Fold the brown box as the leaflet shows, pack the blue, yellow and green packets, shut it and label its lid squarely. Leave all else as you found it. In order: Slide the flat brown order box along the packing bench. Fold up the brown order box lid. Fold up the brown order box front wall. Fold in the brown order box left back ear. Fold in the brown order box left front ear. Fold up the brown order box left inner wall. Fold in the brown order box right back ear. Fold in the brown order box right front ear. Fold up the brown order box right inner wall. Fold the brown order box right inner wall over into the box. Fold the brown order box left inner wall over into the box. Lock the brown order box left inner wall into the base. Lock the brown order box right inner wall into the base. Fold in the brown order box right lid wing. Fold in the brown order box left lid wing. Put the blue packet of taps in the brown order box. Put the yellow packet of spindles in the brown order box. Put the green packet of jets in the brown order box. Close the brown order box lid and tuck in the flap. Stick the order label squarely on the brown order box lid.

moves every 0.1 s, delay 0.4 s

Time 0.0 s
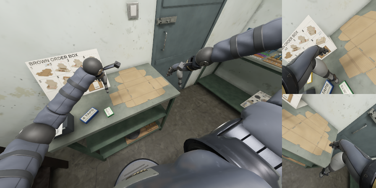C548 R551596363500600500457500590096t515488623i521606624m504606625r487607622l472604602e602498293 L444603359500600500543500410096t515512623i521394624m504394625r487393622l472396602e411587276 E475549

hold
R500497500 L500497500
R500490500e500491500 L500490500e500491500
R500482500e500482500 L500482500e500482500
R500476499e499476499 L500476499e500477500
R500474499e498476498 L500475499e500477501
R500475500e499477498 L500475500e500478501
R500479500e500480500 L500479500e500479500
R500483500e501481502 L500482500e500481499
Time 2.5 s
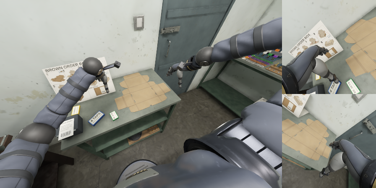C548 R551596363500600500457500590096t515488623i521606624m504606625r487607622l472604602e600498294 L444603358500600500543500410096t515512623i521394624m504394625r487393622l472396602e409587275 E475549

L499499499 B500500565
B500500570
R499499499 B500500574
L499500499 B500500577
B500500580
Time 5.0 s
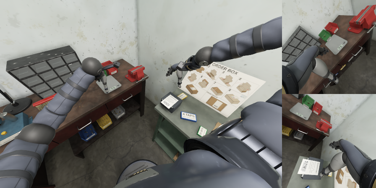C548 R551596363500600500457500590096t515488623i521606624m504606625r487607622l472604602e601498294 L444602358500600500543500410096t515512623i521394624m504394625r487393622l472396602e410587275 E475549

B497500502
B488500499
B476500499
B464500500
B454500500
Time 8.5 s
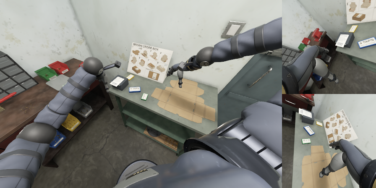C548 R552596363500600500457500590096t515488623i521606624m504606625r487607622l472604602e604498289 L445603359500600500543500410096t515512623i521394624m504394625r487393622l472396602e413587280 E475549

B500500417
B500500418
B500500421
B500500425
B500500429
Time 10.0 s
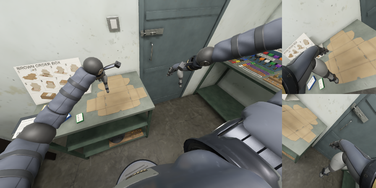C548 R552596363500600500457500590096t515488623i521606624m504606625r487607622l472604602e603498291 L445603359500600500543500410096t515512623i521394624m504394625r487393622l472396602e412587278 E475549

hold
hold
hold
hold
E501500
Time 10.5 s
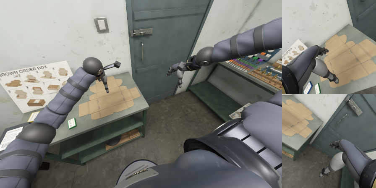C548 R551596363500600500457500590096t515488623i521606624m504606625r487607622l472604602e602498293 L444602359500600500543500410096t515512623i521394624m504394625r487393622l472396602e410587277 E475549

E516501
E545502
E579503
E606503
E617504
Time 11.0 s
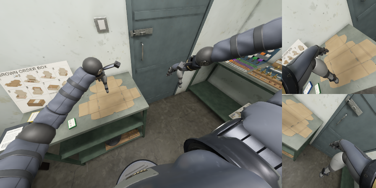C548 R552596363500600500458500591096t515488623i521606624m504606625r487607622l472604602e602498292 L445603359500600500542500409096t515512623i521394624m504394625r487393622l472396602e411587277 E475549

E610504
E584503
hold
hold
hold
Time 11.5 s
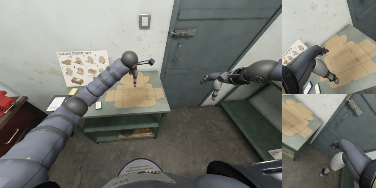C549 R605595327500600500502500600096t515488623i521606624m504606625r487607622l472604602e619498241 L508602371500600500498500400096t515512623i521394624m504394625r487393622l472396602e441586313 E502550

hold
hold
hold
hold
Lt502499500i500499499
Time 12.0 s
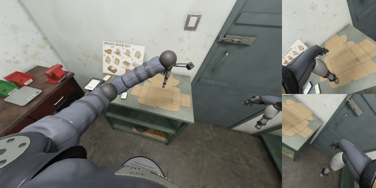C550 R624595301500600500525500597096t515488623i521606624m504606625r487607622l472604602e618497215 L539602366500600500475500403096t515512623i521394624m504394625r487393622l472396602e461586324 E515550

Lt527482502i501494497m500494499r500498500
Lt554452492i503477488m500480496r499489496l498497498
Lt556424473i504470481m500466488r497476488l495493495
Lt525412455i504473480m500466484r496472483l491486489
Lt489428458m501478486l490484486
Lt478458474m501490491r498488490l493489489
Lt488484489i501497496m500494494r499492492
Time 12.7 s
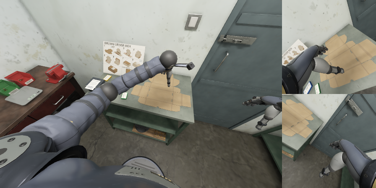C550 R624595301500600500525500597096t515488623i521606624m504606625r487607622l472604602e618497214 L539602366500600500475500403081t568469617i524374613m504373621r486381617l470394601e461586324 E515550

Lt493495497i501497496m500495494r499494494l499499499
Rt502501500i500501499 Lt495498500l499497496
Rt527518502i501506497m500506499r500502499 Lt496498500
Rt554548492i503523488m500519496r499511496l498503498 Lm500501500
Rt557576473i504530481m500534487r497525488l495507495 Lm500501500l499497496
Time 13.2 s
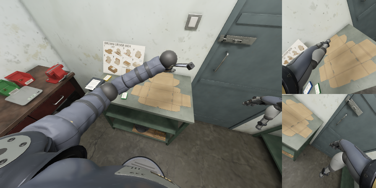C550 R624595301500600500525500597096t515488623i521606624m504606625r487607622l472604602e618497214 L539602366500600500475500403030t560398574i527358599m504347603r483357599l461381590e461586324 E515550

Rt525589455i504527480m500534484r496528483l491514489 Lm500496495
Rt489572459m501526482l490516486 Lt501500500
Rr498510492l493511489
Rt482516492i501503496m500506493r499507494
Rt491505498i501503496r499506495l499501499 Lt499500500m500501500
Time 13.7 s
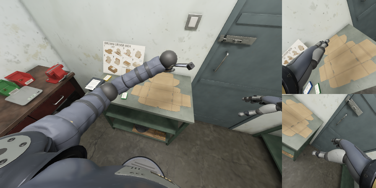C550 R624595301500600500525500597061t581561599i525635606m504639614r485630611l467610599e618497214 L539602366500600500475500403026t556396574i527356597m504352609r482355598l460380589e461586324 E515550

Rr499505495l499503496
R501500500 Lm500497496
R504499501501500499500t500501499r500501499e504505496
R508499501l499503496e507510492 Lt498499500m500494493
R512499502502499499500e510514490 Lt500500501
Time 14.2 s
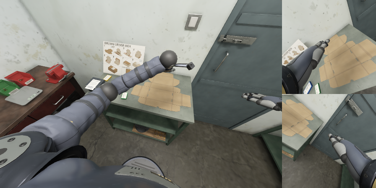C550 R624595301500600500525500597030t556603575i527643597m504653602r482644599l461620590e618497214 L539602366500600500475500403027t558397574i527356597m504352609r482355598l460380588e461586324 E515550

R516500502502499498500e512517488 Lt501500500
R518500502502499497500t501500500r500500499e514522486 Lt500500501m500501500
R519502502502499497500e516527485 Lt500500499
R520503503502499497500r500500499e517532485 Lt501500500m500497496l500498497
R521505504501499498500e518538487 Lt500500499m500494493
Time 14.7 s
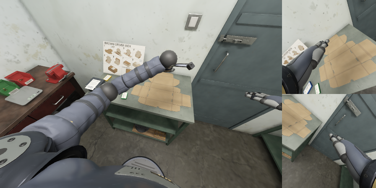C550 R630595302502600503524497597029t556604574i527644597m504653602r482645598l460620589e622503210 L539602366500600500475500403028t556396575i527356597m504349606r482355598l460379588e461586324 E515550

R521509505501498498500r500500501e517543489 Lt499500500
R519512506501497498500t499500500e516547492
R516515508500496499500e515549495
R511518511499494500500e514553501 Lm500501500
R506521513499493500500r500500499e511555505
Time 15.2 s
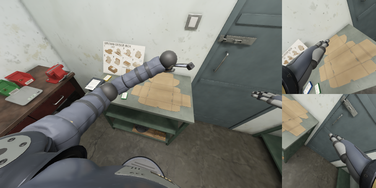C550 R641597304506600505522493597030t557604574i527644597m504653602r482645597l460620588e632522203 L539602366500600500475500403028t556396574i527356597m504350606r482355598l461380588e461586324 E515550

R501523516499492501500 Lm500501500
R495524520498490501500r500500499 Lm500495493
R489524524498488501500e501556523
R482522527499486502500l500502497e498549530
R476520530499484502500
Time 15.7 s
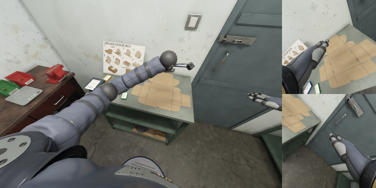C550 R646608310505600505510494599030t556604574i527644597m504653602r482645597l460621588e638550205 L539602366500600500475500403026t555396574i527356597m504353609r482355598l461380588e461586324 E515550

R470518531499483502500
R466515532499482502500
R463511532499481502500e486532542 Lm500501500
R461507531500481501500e483529541 Lm500497496
R460504529501482501500e482523539
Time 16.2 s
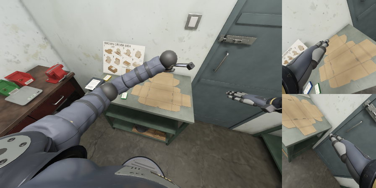C550 R635619325500600503483497599030t556604574i527644597m504653602r482645597l461620588e636577221 L539602366500600500475500403028t555396574i527356597m504350606r482355598l461380588e461586324 E515550

R461501526501483501500e483516537
R463499523501483500500e483512534
R466497520502485500500e484509530
R470497517502487500500e485507526
R475497513501489500500e488505521
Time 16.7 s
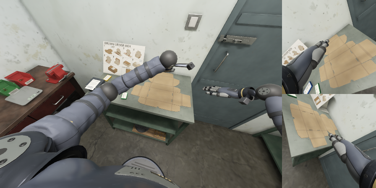C550 R614623341497600502451497587030t556604574i527644597m504653602r482645597l461620588e627591243 L539602366500600500475500403028t555396574i527356597m504350607r482355598l461379588e461586324 E515550

R480497510501491500500e490503517
R486497506501494500500
R493498504
R498499501500499500500
hold
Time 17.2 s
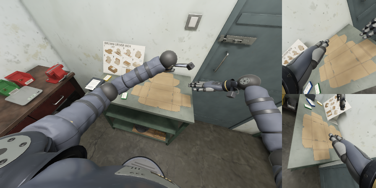C550 R599622349497600503432495573030t556604574i527644597m504653602r482645597l461620588e620594256 L539602366500600500475500403028t555396574i527356597m504350606r482355598l461379588e461586324 E515550

hold
R499503500 L497502500500501500500
R496517503 L484511502500508500500
R493532506 L471520504500515499500
R491537508 L464525506501517499500
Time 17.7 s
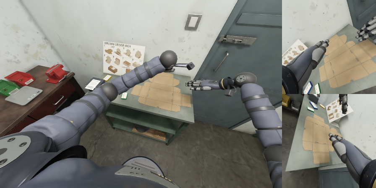C550 R597621350497600504430495571030t556604574i527644597m504653602r482645597l461621588e619594258 L539602366500600500475500403028t555396574i527356597m504350606r482355598l461379588e461586324 E515550

R491536508 L465525507501517499500
R492538508 L466525508500517499500
R494537507 L467525508500517499500
R496523504 L468525509501517499500
R498508502 L468525510501517499500
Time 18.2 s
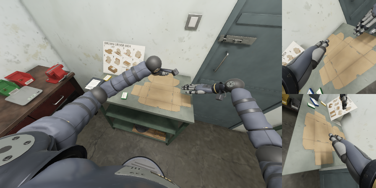C550 R594636353497600503430495571030t556604574i527644597m504653602r482645597l461621588e615599259 L526612368501600501453501412028t555396574i527356597m504350606r482355598l461379588e443593321 E515550

R500500500 L468525511500517499500
R500499499500501500500 L468525512500518500500
L469526513501518500500
L470527514501518499500
L471526514501518499500
